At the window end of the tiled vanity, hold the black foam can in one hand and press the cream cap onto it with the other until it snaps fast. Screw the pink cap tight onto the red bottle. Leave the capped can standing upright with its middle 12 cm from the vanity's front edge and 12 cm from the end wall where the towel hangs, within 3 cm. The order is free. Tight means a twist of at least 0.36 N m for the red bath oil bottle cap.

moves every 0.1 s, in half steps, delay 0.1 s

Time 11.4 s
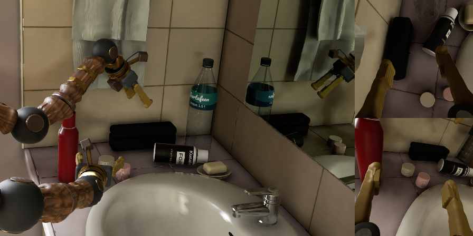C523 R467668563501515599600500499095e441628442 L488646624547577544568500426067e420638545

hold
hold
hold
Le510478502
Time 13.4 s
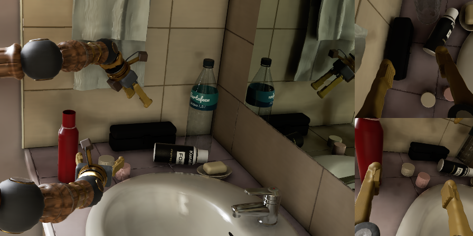C523 R467668563501515599600500499095e441628442 L488646624547576544568500426067e430590530

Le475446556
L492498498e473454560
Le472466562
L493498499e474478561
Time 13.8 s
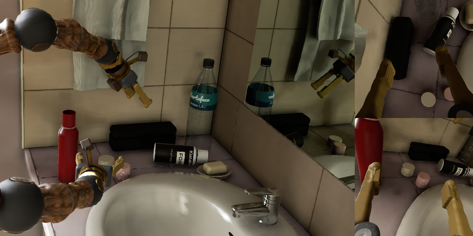C523 R467668563501515599600500499095e441628442 L488647624547577544568501426067e425576537

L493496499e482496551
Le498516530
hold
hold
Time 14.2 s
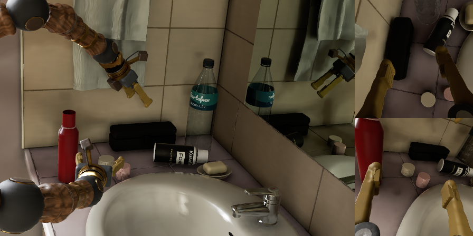C523 R467668563501515599600500499095e441628442 L488646624547577544568500426067e418567545

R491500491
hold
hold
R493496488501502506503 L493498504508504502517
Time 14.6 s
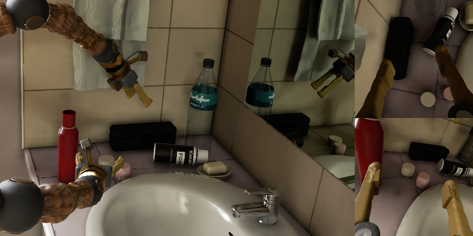C523 R467668563501515599600500499095e441628442 L488646624547577543568500426067e418567545

R498490483503502514500 L495496507517512507500
R504480473504502529500 L499494514535528515500
R512470462506502545500 L503492519552542525500
R519460451507504560500 L507492521562552531500
